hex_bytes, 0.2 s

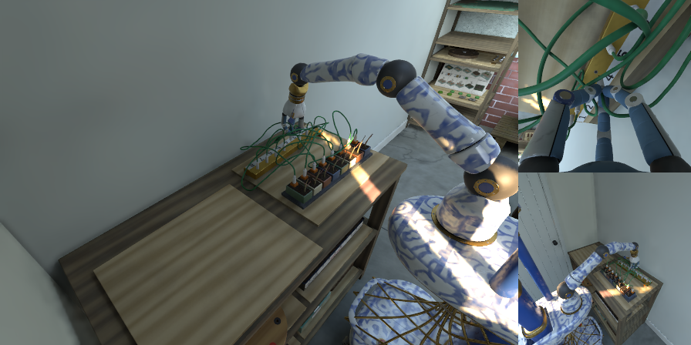R 111 590 1004, -9 98 16, -71 -18 68, 1, tips 0 -14 147, 5 2 148, -6 2 148. Base. Camera 1537, -2 63 78, 100 3 0

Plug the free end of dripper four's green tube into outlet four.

8077D083D8167F37DFFFF800800800800800800800800800800800800
